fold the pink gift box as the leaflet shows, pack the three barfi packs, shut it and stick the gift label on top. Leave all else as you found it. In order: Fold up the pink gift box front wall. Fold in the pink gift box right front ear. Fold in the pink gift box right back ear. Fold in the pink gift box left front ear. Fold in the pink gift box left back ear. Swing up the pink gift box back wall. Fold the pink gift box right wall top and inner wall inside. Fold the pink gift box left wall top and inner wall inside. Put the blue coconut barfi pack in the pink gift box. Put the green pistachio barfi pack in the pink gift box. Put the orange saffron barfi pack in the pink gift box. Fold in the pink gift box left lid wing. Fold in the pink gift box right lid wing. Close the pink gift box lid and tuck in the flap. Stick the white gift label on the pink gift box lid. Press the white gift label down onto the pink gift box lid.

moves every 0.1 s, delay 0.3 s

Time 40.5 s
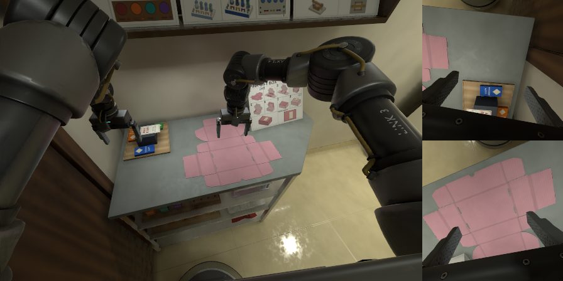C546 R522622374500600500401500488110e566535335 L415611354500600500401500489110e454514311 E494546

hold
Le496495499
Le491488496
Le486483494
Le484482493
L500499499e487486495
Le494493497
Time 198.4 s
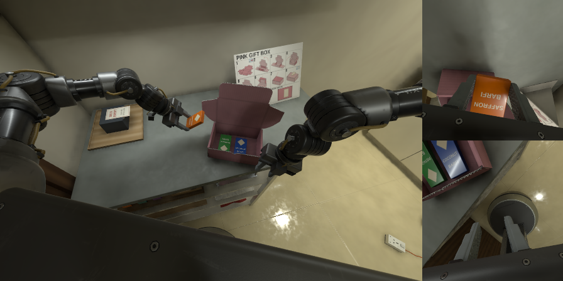C554 R546630309481598508591521464040e615537303 L474636372554582518507474596055e386563328 E511554

hold
hold
hold
hold
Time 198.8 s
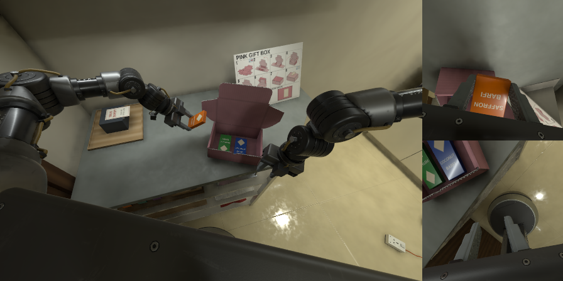C554 R547630308481598508591521463040e616537302 L475637372554582518508474596055e387563328 E511554

L516499494498500508500
L533499488496500517500
L547499484495501523500
L552499483495501526500
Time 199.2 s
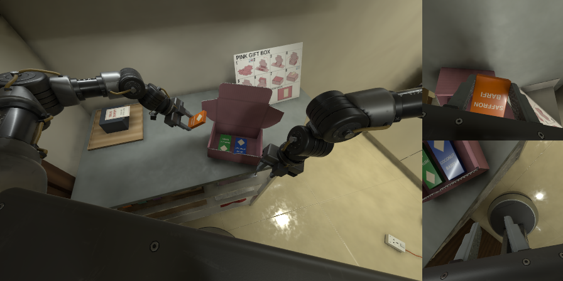C554 R547630308481598508591521463040e616537302 L476637372553583518508474596055e387563328 E511554

L553498482495501527500
L551498481495501527500e617471511
Re499500500 L548501481494501526500e622468495
L544505483495500526500e624474478
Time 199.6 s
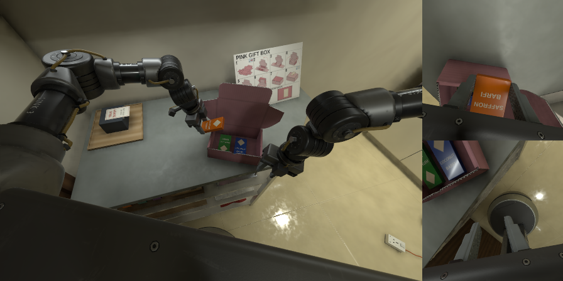C554 R547630308481598508591521463040e616537302 L494637366525596510516485598055e414557340 E511554

L531518488499499524500e606495469
L519531494502500520500e582519467
L506538498503500512500e552531474
L500536499502500506500
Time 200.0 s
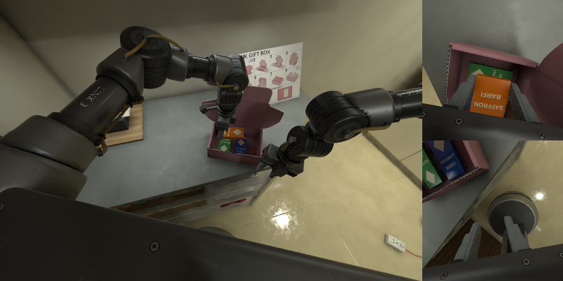C554 R547630308481598508591521463040e616537303 L512639359490599502519500598055e462546340 E511554

L498524501
L499518499500501500512
L500507500
L501502499500500500500
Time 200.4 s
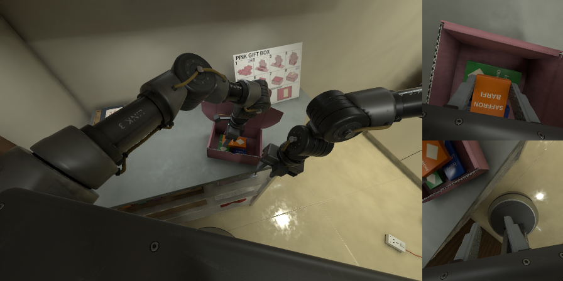C554 R547630308481598508591521463040e616537302 L515653358474596505519500598055e486555330 E511554

hold
L499500500
hold
hold
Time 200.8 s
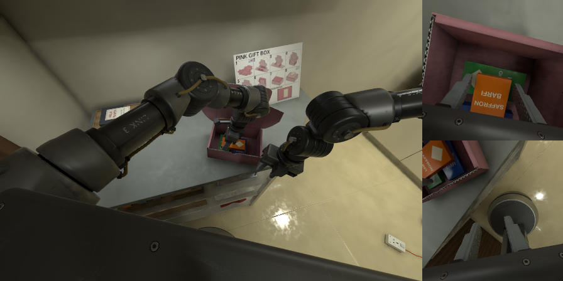C554 R547630308481598508591521463040e616537303 L515656358474596505519500598067e487559329 E511554

hold
R505496507501493499500 L500484499500500500473
R509491514502487499500 L498470498500503499500
R512488519503482499500 L494465496502514495500
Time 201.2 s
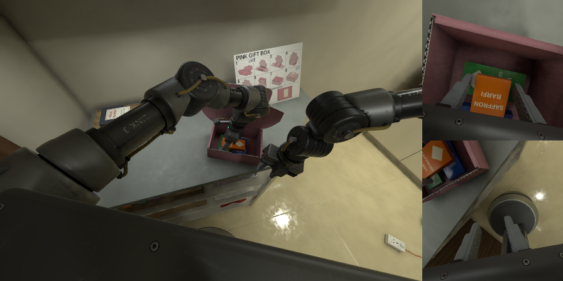C554 R547630308481598508591521463040e616537302 L515656358474596505519500598067e487559329 E511554

R513488519503481498500 L491471492502527491500
R513488520503481498500 L489473490503534488500
R512487521503481498500 L487474489503536487500e437472520
R512488520503481498500 L485477491503536487500e435482516
